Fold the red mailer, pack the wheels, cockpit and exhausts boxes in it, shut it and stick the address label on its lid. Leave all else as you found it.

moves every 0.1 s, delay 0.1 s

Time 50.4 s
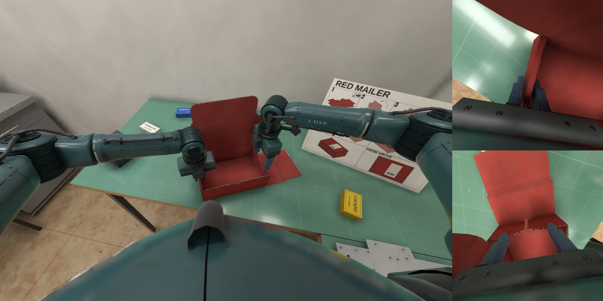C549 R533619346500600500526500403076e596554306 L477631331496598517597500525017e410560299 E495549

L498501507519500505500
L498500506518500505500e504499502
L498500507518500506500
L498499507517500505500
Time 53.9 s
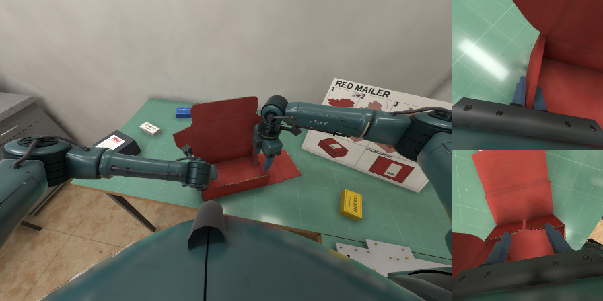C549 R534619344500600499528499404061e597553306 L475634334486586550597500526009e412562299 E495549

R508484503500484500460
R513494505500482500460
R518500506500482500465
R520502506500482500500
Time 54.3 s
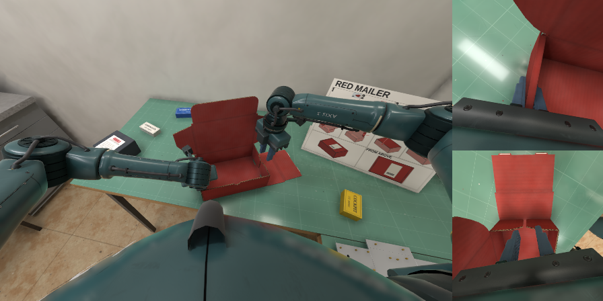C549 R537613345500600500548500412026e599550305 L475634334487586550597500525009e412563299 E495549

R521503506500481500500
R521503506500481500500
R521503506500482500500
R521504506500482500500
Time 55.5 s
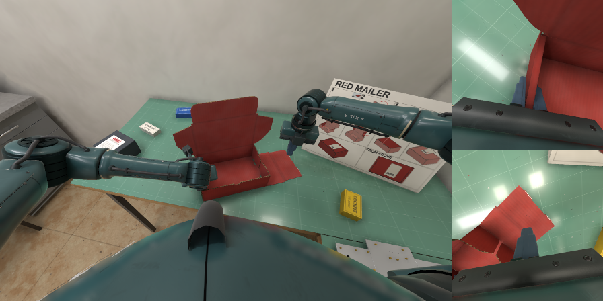C549 R562619353500600500597500476000e609550297 L475634334487586550597500525009e412563298 E495549

R518511508500481500500
R518511507500481500500
R517511507500481500500e502499498
R516511507501482500500
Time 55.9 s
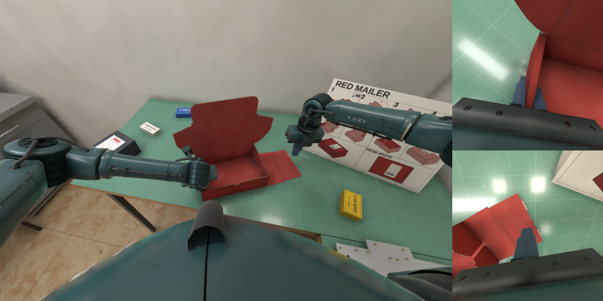C549 R569624355500600499600500503000e610551296 L475634334487586550597500525009e412563298 E495549

R513509506501486500500
R510507504500490500500
R505503502500494500500
hold
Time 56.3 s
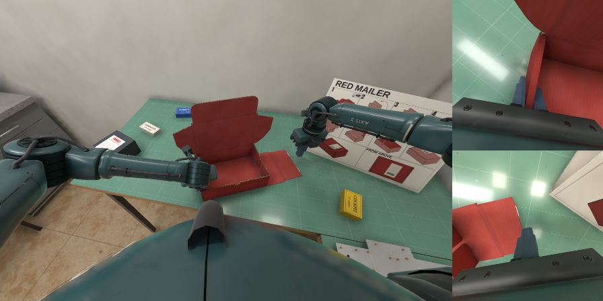C549 R575627358500600500597500524000e610551295 L475634334487586550597500525009e412563298 E495549

hold
R500501501
R500503501
R501512500
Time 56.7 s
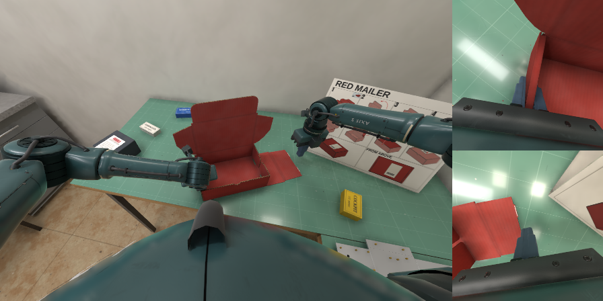C549 R575627358500600500597500526000e611551295 L475634334487586550597500525009e412563298 E495549

R501522499
R500524499
R498520500
R496513500
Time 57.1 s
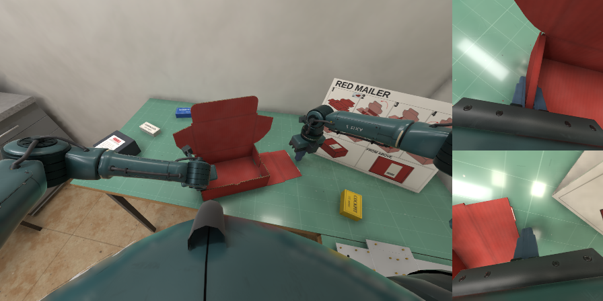C549 R575635358500600500597500526000e609554296 L475634334487586550597500525009e412563298 E495549

R494507499
R491504498
R488504497
R489504497 L501505501
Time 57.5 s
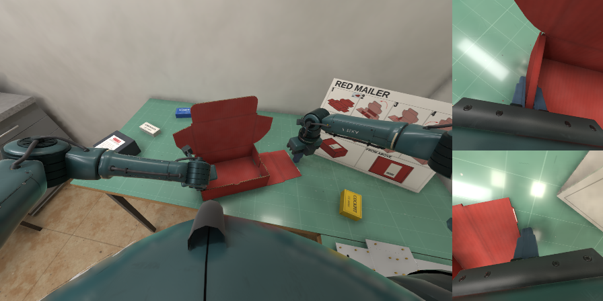C549 R574637357501600501597499525000e608555297 L475634335487586550597500525009e412563299 E495549

R492503498499500501500
R495499499
R495494499
R494488499
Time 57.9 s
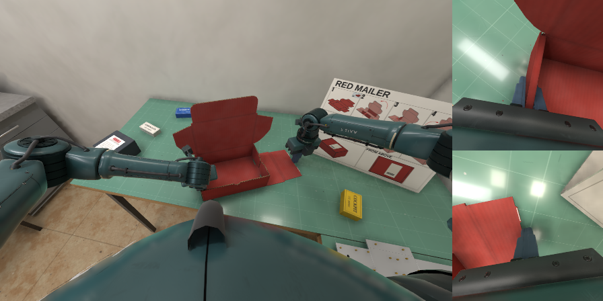C549 R573636357501600500597499525000e608555297 L475634334487586550597500525009e412563298 E495549

R493483498
R490480498
R488478497
R485479496
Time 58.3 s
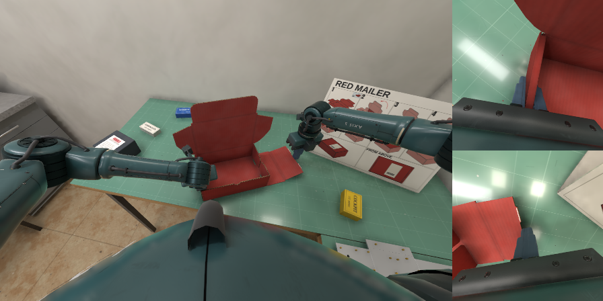C549 R571628356501600500597499525000e609552296 L475634334487586550597500525009e412563298 E495549

R482481495
R477486494
R473492493
R470498492
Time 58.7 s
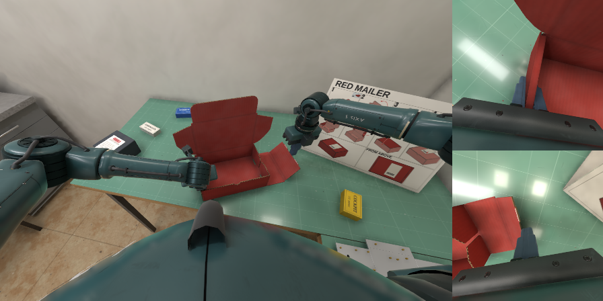C549 R565621355501600500597499525000e609550297 L475634335487586550597500525009e412563299 E495549

R471504492
R482504495
R492502498
hold
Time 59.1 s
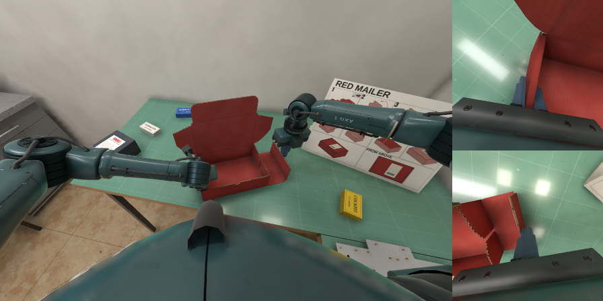C549 R556622352500600500597500525000e606551300 L475634334487586550597500525009e412563298 E495549

hold
R494496498499500503540
R488492497498500506540
R484489496498500508540
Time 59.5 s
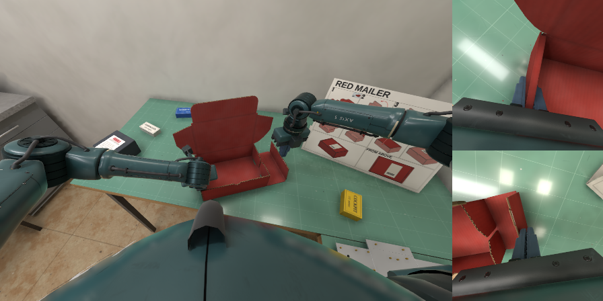C549 R554621352497600499597503525006e606551300 L475634334487586550597500525009e412563298 E495549

R482489495497500509540
R478491494497500509540
R476496494497500509540e498499502
R476502494498500510540
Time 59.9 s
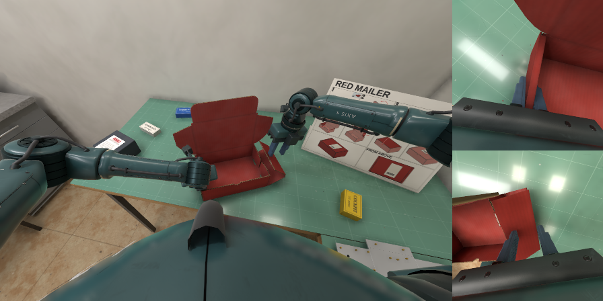C549 R544616349483598495595517525047e606550300 L475634334487586550597500525009e412563298 E495549

R478507495498500510533
R482511495497500509500
R485513496497500509500
R490511498498500506500
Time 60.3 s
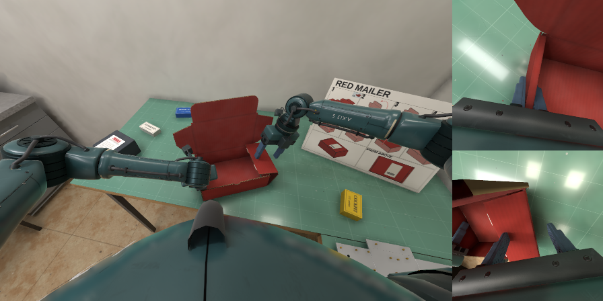C549 R537619347472596493593529524078e605552300 L475634334487586550597500525009e412562298 E495549

R494507499499500503500
R497503499
R499502500
hold
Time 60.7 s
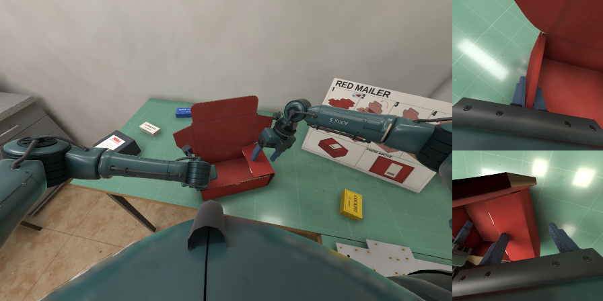C549 R535621347467594491591534524080e605555300 L475634334487586550597500525009e412562299 E495549

hold
hold
R493499498500499500462
R486498496
R488499497500500500500
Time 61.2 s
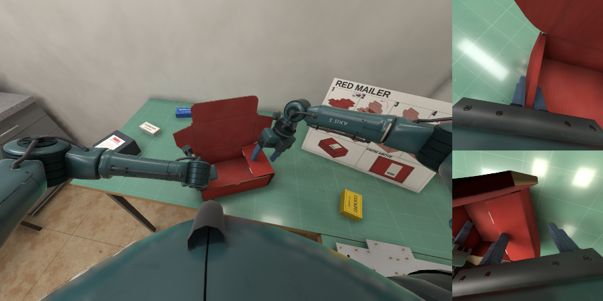C549 R533621346467594491591534524074e603555301 L475634334487586550597500525009e412562299 E495549

hold
R500502501
R500504501500500499500
R499509500502500493500
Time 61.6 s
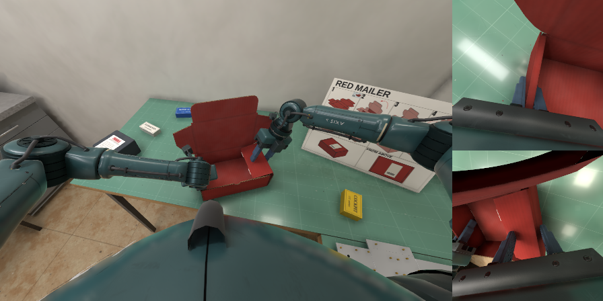C549 R531621346467594491591534524043e603555301 L475634334487586550597500525009e412562298 E495549

R498516500504500485500
R498520500504500482500
R500519501505500482500
R501517501504500485500
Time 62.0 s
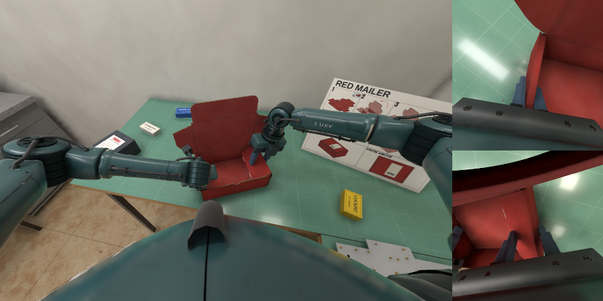C549 R530627346486599496596514525042e596555306 L476634334487586550597500525009e412562299 E495549

R501513500503500489500
R501508501502500494500
hold
hold
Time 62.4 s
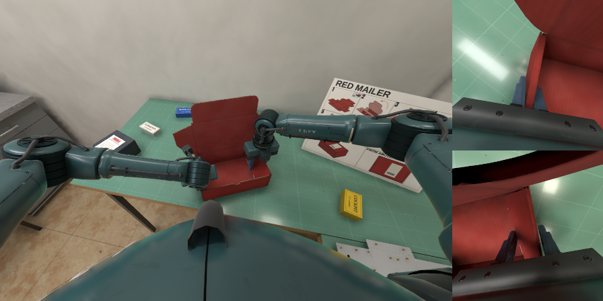C549 R530631346500600500597500525042e592556308 L476634334487586550597500525009e412562299 E495549

hold
R503501501500500500460
R506501502500500500460
R508500503500500500461
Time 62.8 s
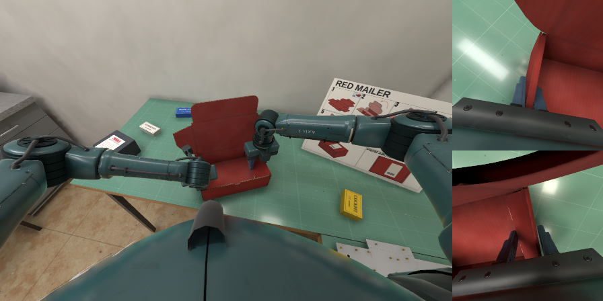C549 R531631346500600500597500525034e592556308 L476634334487586550597500525009e412562298 E495549

R508500503
R506499502
R504499502
hold
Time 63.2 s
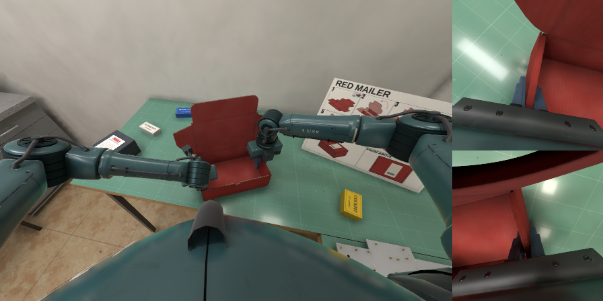C549 R533631346500600500597500525011e594555307 L476634334487586550597500525009e412563298 E495549

hold
hold
hold
R500500503507499502510
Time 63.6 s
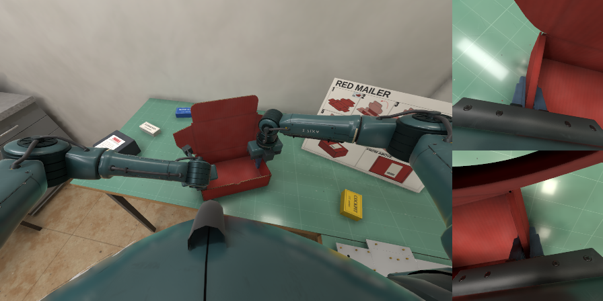C549 R534631347500600500597500525009e594555307 L476634334487586550597500525009e412563298 E495549

R499500505514499504508
R499500506518500505500
R499500506519500505500
R499500507519500505500
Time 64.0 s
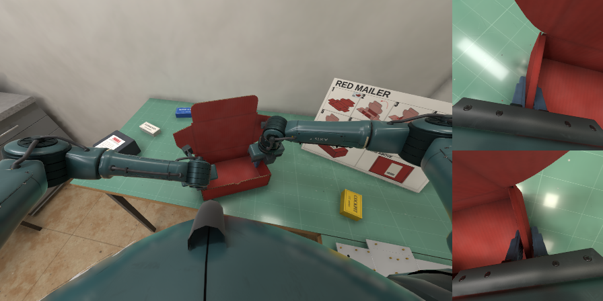C549 R533631348495598520597500525017e598555304 L476634335487586550597500526009e412563299 E495549

R499500507518500505500
R499500507518500505500
R499499506517500505500
R499499504511500503500
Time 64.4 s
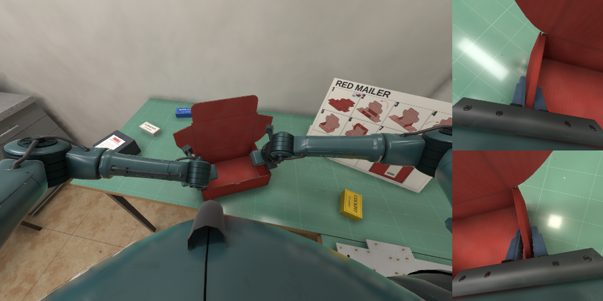C549 R533630351488588545597500525017e604558299 L476634335487586550597500526009e412563299 E495549

hold
R500501502501500500500
hold
R501501501
R501501501500500500496
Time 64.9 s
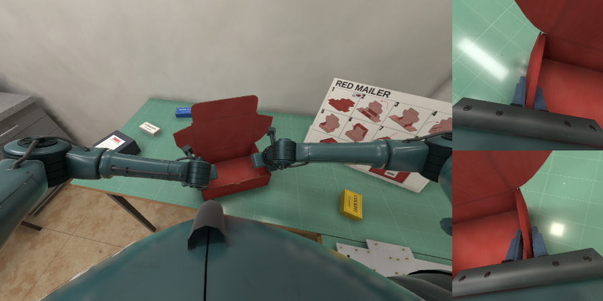C549 R532630351486585551597500526017e606559297 L476634335487586550597500526009e412563299 E495549

hold
R501501501500500500496
R501501501500500499496
hold
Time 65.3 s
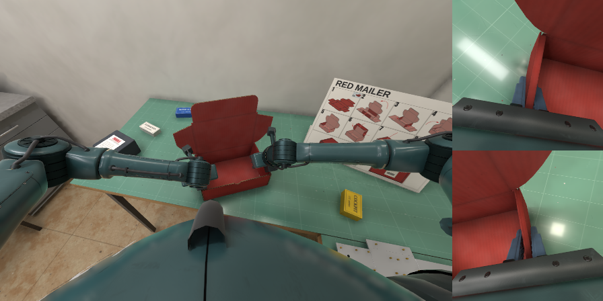C549 R532630351486585551597501526013e606559297 L476634335487586550597500526009e412563299 E495549

R501501501500500500497
R501501501500500500500
R500500500500500500497
hold
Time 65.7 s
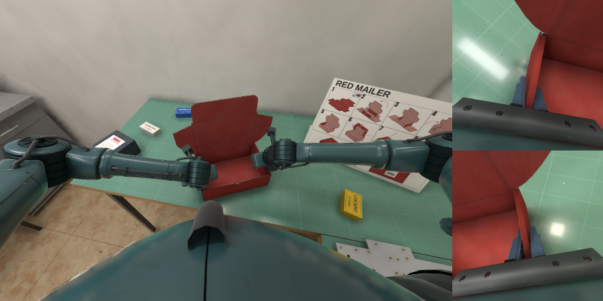C549 R533630351486585551597500526011e606559297 L476634335487586550597500526009e412563299 E495549

R500500501500500500497
hold
R500501500
R500503500
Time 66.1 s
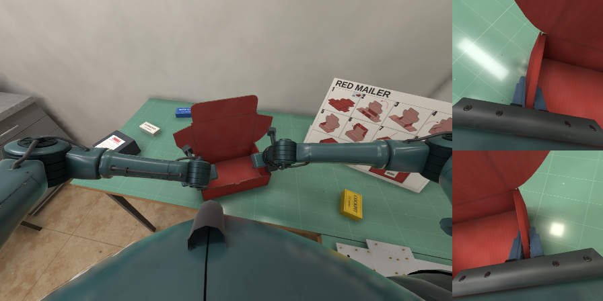C549 R533630351486585551597500526010e606559297 L476634335487586550597500526009e412563299 E495549

R500506500
R500510500
R500514500499500500497
R500517500499500500505
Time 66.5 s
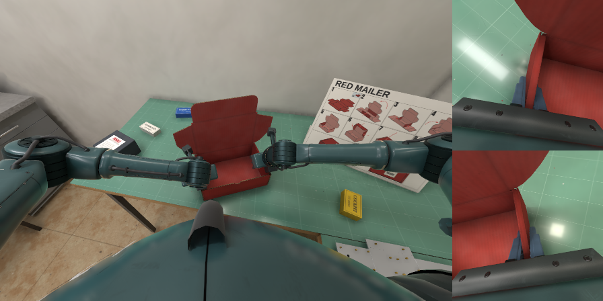C549 R533631352486584552597500525010e606560297 L476634335487586550597500526009e412563299 E495549

R500518499
R499519499
R499521499
R499522499
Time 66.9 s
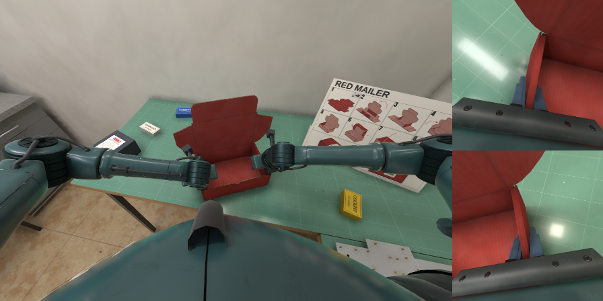C548 R533633352487584552597500525009e605561298 L476634335487586550597500526009e412563299 E495549

R499521499
hold
R499519499
hold
R499518499
R499511499 L500502501
R499504499 L500499501
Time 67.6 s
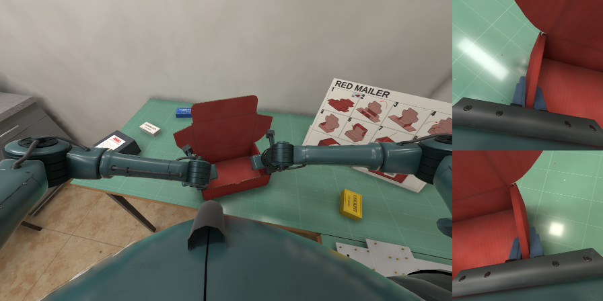C548 R533633352487585551597499525009e605561298 L476634335487586550597500526009e412563299 E495549

R499500499 L500497501
R499498500 L499494502502501501500
R498497501500501500500 L499494505501502500500
R498498502500503500500 L498496509500504499500
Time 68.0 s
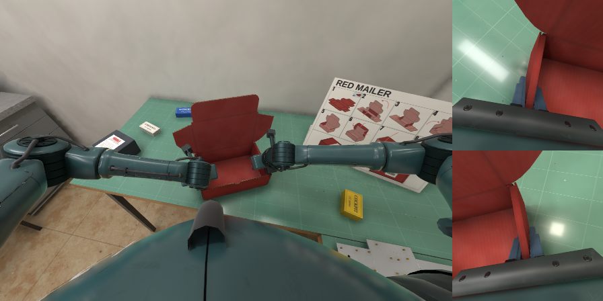C549 R533632351486585551597500525009e605561297 L475633335486585551597500526009e412562298 E495549

R497499505500506500500 L495498517500506499500
R495500507500508500500 L493500525500509499500e491489499
R493500510500511499500 L491500533500511499500e490487499
R491500511500513500500 L489500538500513499500e491488499
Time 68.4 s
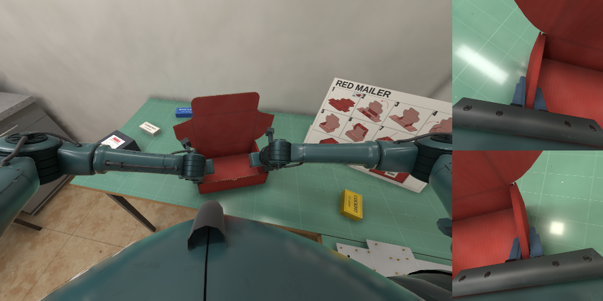C549 R531632353491585552599501517009e602562299 L473632341491585552599501517009e409559298 E495549

R490501511500514500500 L489500541500514499500e493490499
R489500512501514500500 L490499543500515499500e497490501
R488500512501514500500 L491499542500514499500e500491502
R488500511500513500500 L492500540500514499500
